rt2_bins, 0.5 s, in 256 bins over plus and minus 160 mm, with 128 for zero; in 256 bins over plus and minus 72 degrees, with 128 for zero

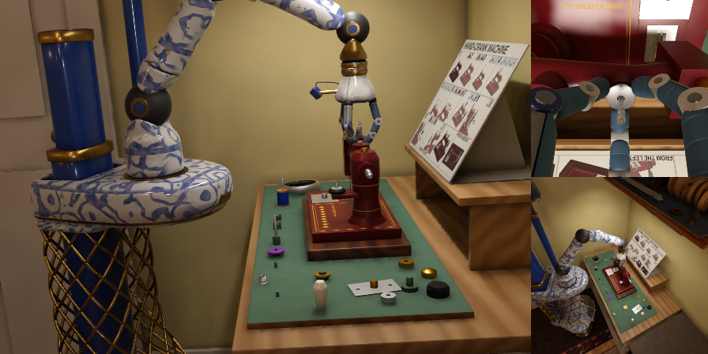R 539 126 214, 0 0 -100, 13 99 0, 24, tips 0 -18 147, 18 11 146, -18 11 147. Base. Camera 952 -1275 482, -41 88 -23, 91 41 -7

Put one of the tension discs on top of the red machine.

0 128 128 128 128 128 128 196 128 123 129 133 130 128 123 131 129 128 128 128
